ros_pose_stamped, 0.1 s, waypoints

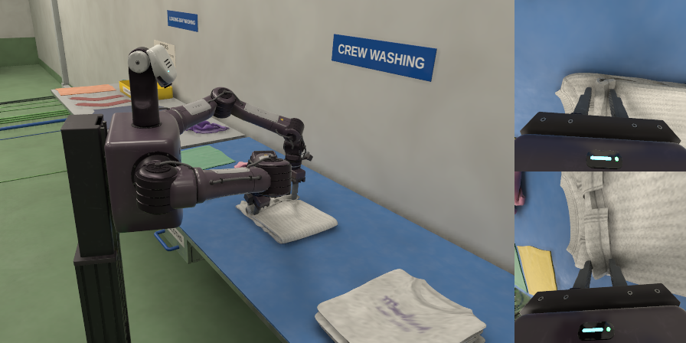R 417 254 858, -1 51 -86, 34 -81 -48, 32. L 592 339 855, 0 0 -100, 33 -94 0, 32. Base. Camera 80 -1174 1629, 22 89 -39, 97 -23 2
right_pose: {position: {x: 0.4168, y: 0.2545, z: 0.8577}, orientation: {x: -0.950, y: -0.166, z: -0.042, w: 0.261}}
right_gripper: {position: 0.0317}
left_pose: {position: {x: 0.5916, y: 0.3391, z: 0.8553}, orientation: {x: -0.986, y: -0.170, z: 0.002, w: 0.000}}
left_gripper: {position: 0.0321}
base: {forward: 0.0000, left: 0.0000, turn_left: 0.000}

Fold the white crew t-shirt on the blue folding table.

right_pose: {position: {x: 0.4077, y: 0.2864, z: 0.8594}, orientation: {x: -0.950, y: -0.166, z: -0.042, w: 0.262}}
right_gripper: {position: 0.0318}
left_pose: {position: {x: 0.5826, y: 0.3603, z: 0.8565}, orientation: {x: -0.985, y: -0.174, z: 0.001, w: 0.001}}
base: {forward: 0.0002, left: -0.0003, turn_left: 0.000}
